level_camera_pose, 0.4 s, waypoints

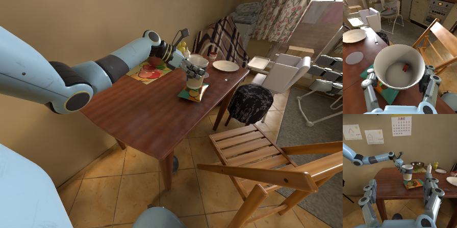R 328 132 267, -76 -1 65, 65 0 76, 104. L 119 248 531, 86 49 11, 13 -1 -99, 87. Camera 424, 0 71 71, 100 0 0
R582533317424499565565500576104 L530562383586549511513499401087

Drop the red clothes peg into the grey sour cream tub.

L506571413574549545552499415077
